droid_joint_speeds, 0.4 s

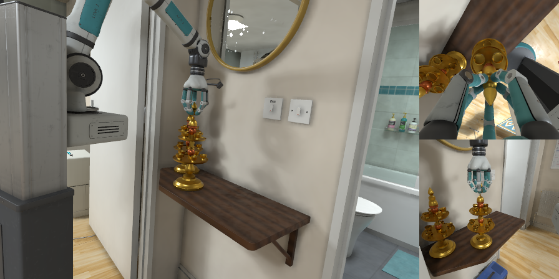R joints 18 8 114 0 58 -164, 489 -143 328, 0 0 -100, -82 57 0, 20, tips 0 -17 146, 18 -6 146, 12 16 146, -11 15 146, -16 -6 145. Torso joints 732. Base. Camera -397 -694 384, 87 46 -16, 48 -87 9

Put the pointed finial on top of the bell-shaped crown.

[0.00, 0.04, 0.02, 0.00, -0.06, 0.00, 0.96, 0.000, 0.000, 0.000, 0.000, 0.000, 0.000, 0.000, 0.000, 0.000, 0.000, 0.000, 0.000, 0.000, 0.000, 0.000, 0.000, 0.000, 0.000, 0.000]
